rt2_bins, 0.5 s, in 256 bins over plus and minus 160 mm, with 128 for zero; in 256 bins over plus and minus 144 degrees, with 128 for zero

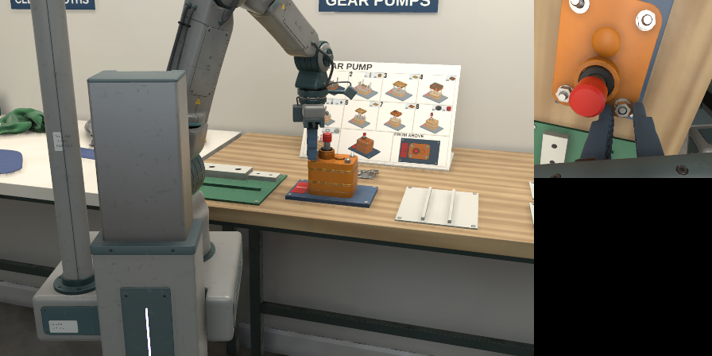R 320 -289 104, 0 0 -100, -100 -3 0, 18. Camera -1068 -212 492, 95 2 -31, 2 -100 -1

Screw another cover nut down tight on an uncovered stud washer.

0 124 125 127 128 128 181 213
